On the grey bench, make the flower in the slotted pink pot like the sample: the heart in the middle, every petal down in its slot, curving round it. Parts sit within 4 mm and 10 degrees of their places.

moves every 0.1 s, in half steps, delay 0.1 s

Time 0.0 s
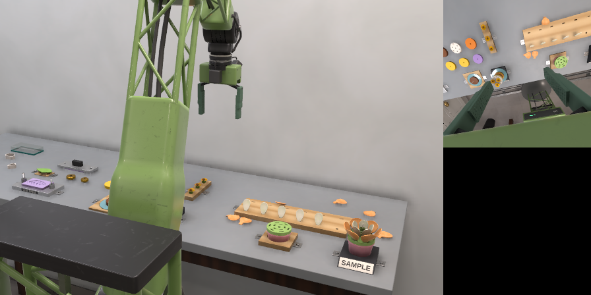C519 R502598603500600500592500461104e481485501

hold
B500498501
B500493504
B500486508
B500478513
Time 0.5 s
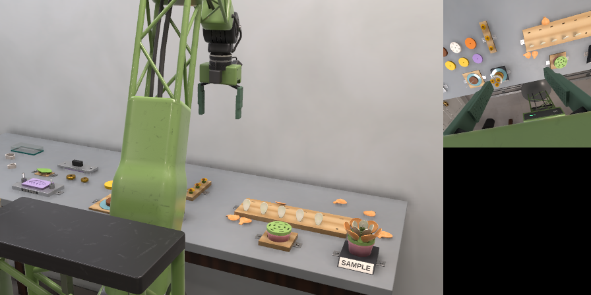C519 R503598603500600500593500462104e482485500

B499471517
B498464520
B498458523
B497453527
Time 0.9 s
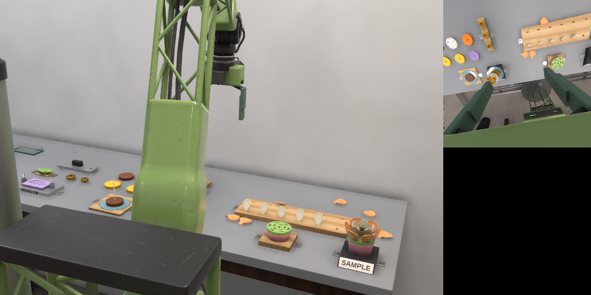C519 R505598599500600500595500467104e489485496

B496448530
B494443532
B492439534
B490436536
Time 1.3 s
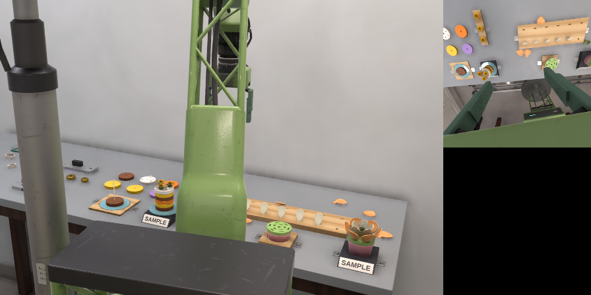C519 R510599591500600500597500476104e503485489

B488434538
B486432539
B483432539
B481433538
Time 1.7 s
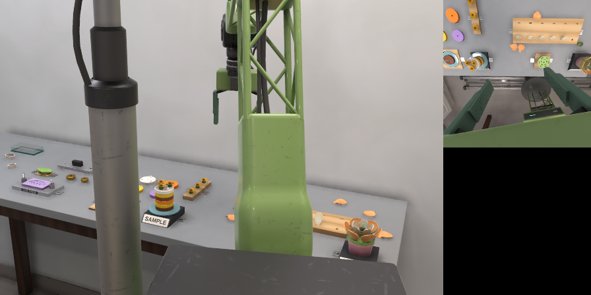C519 R515599580500600500599500488104e520485477

B480434538
B479436538
B478439537
B477443534
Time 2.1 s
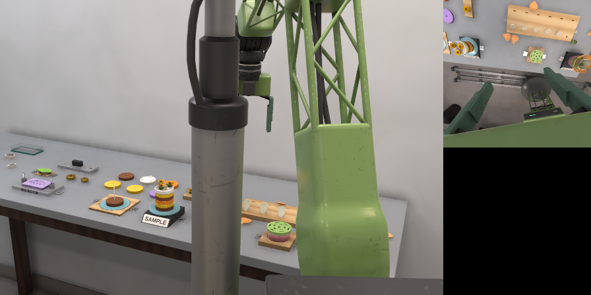C519 R521598565500600500600500499104e538485465

B476448532
B477453530
B479458527
B481463524
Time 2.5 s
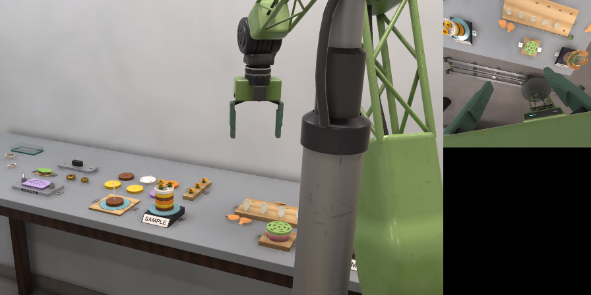C519 R526598552500600500600500509104e553485453

B483469520
B485475516
B489481513
B493487509
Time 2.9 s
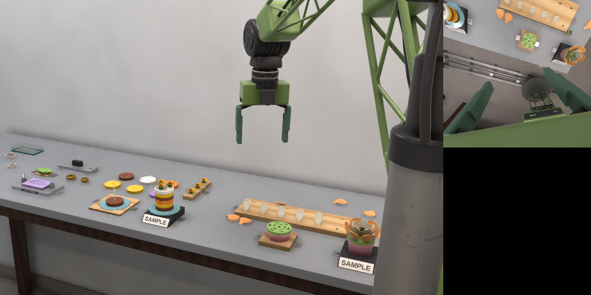C519 R529598543500600500599500515104e563485445

B496494505
hold
hold
hold
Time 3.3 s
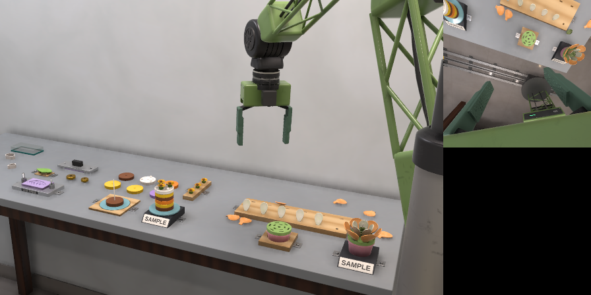C519 R529598541500600500599500516104e565485443

hold
hold
hold
R505498515500504500460
R510498533499510503460
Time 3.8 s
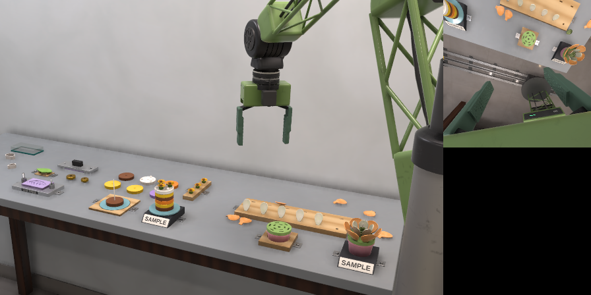C519 R529598541500600500599500516104e565485443

R517510556497516504460
R524524573495520503460
R529544593490524503469
R532556603488526504500
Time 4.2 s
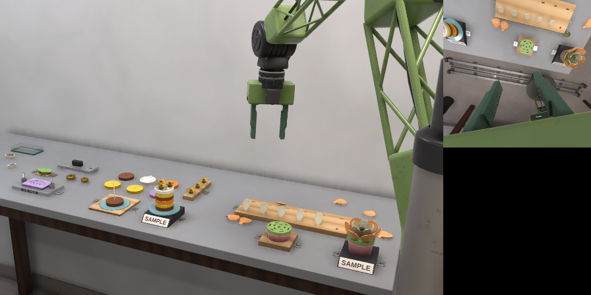C519 R533602555498600497600502503056e566489453

R535566608488526504500
R536570607490528503500
R533578604490526503500
R531584601490524503500
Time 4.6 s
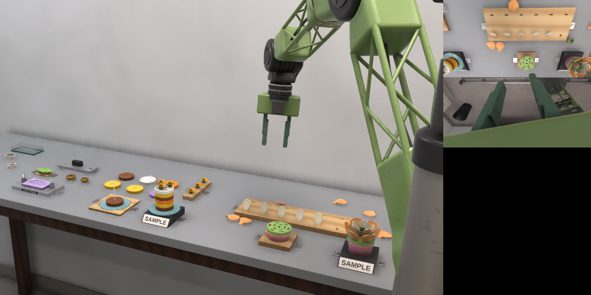C519 R541616578494599489598504482046e567505478

R531590596490522503500
R530594590490520503500
R527600585490518503500
R523606576490516503500
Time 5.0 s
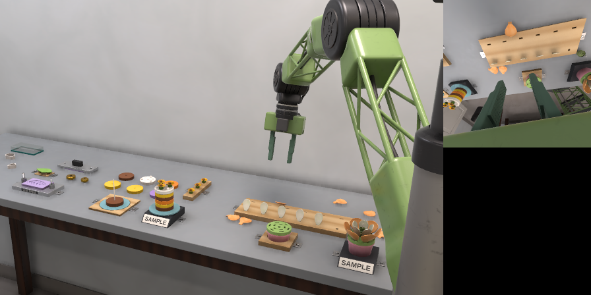C519 R548636599489598481594504466046e570525503

R519606560491514500500
R515600546491510500500
R508588529494506501500
R506576517494504501500
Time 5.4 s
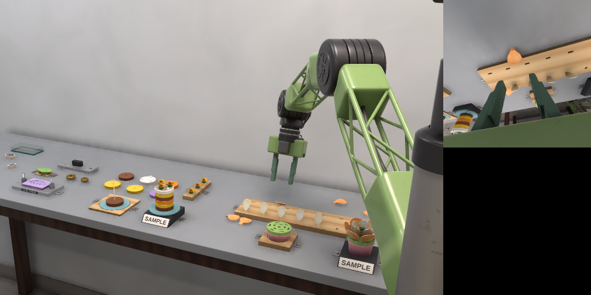C519 R552659611487596475590501457046e572548521

R504552507496502500500
R502538504
R500518500
R500506500500500500500
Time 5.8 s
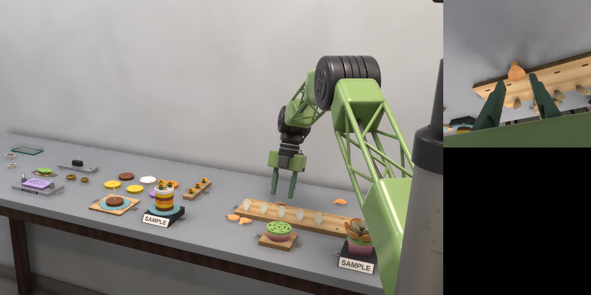C519 R552669613486595473590500456046e573557527

hold
hold
R500508500
R500518500
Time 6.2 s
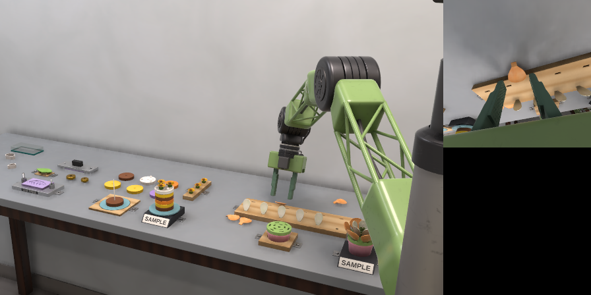C519 R552670613486595473590500456046e573558527

R501524502498502501500
R501520502
R500516500500500500500
R499508498500500500492
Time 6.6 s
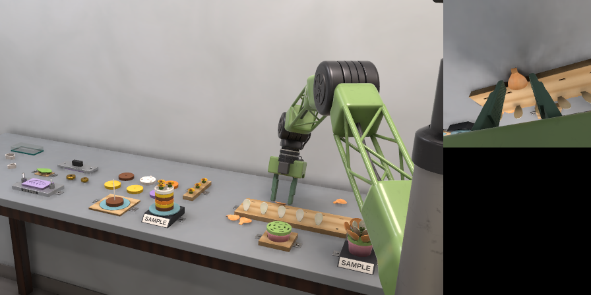C519 R553675613486595472589500455046e573561529

hold
hold
hold
hold
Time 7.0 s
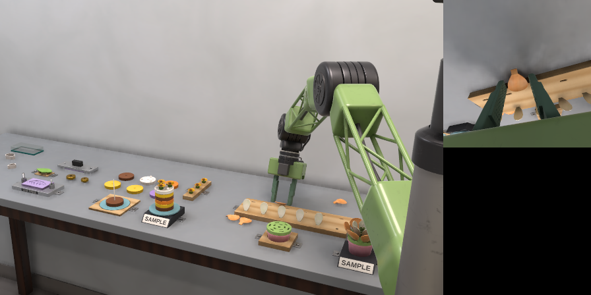C519 R552675613486595472589500455039e573561529

hold
R500498500
R499484498502498499500
R500468491500496500500
R496454471496492500500
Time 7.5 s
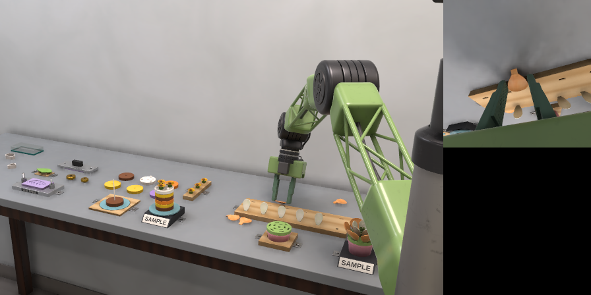C519 R552673612486595472590500456038e573560528

R496454448491486500500
R492454419485480501500
R490458400479474502500
R488466387472470503500
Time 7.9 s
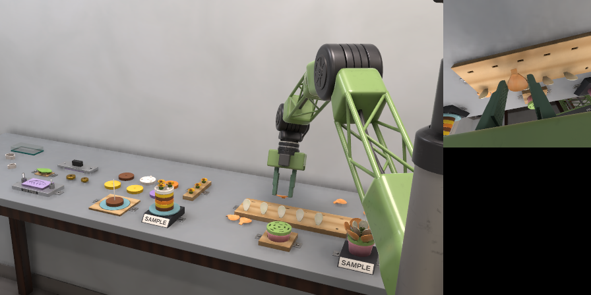C519 R551663599489592463594498467038e571551523

R486472379468468503500
R490480378466470504500
R489486380464470505500
R490492391464472505500
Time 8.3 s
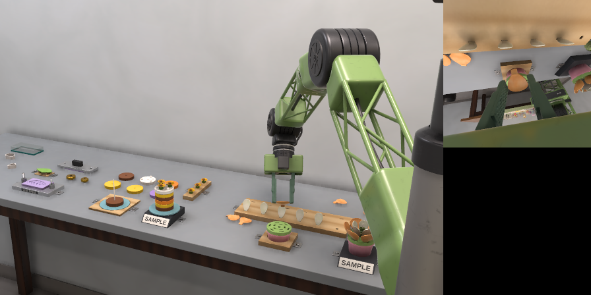C519 R549658573498581442599496490038e567542516

R491496402468476503500
R493504420471480504500
R493508437474486502500
R496514457480490501500
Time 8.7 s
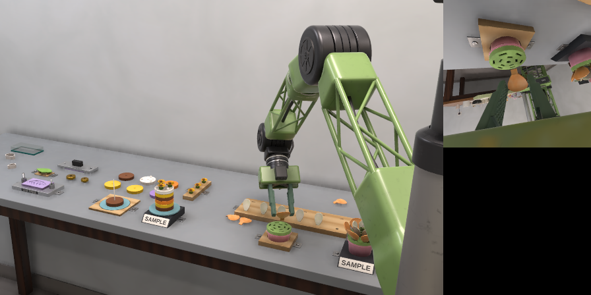C519 R547657553507566425600499508038e561540514

R497514472487494502500
R498510487494496501500
hold
hold
